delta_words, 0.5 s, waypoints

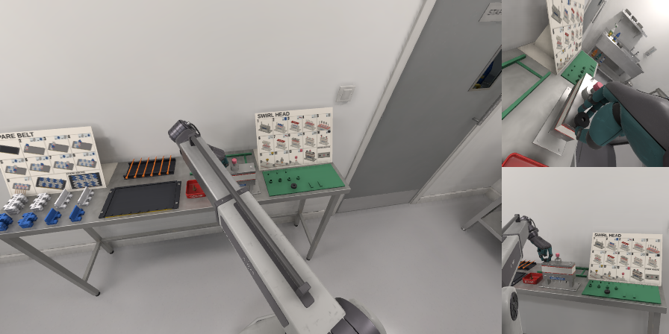R -144 624 666, 0 100 1, 100 0 7, 23, tips 13 27 122, 26 65 123, 5 66 123, -8 28 67, -17 30 58. Base. Head -12 43. Camera 786, 0 68 73, 100 0 0

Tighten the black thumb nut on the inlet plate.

R down 1 tipaway 0 open 17t502493499i498509500m501510500r500502505l499501510 B500500500
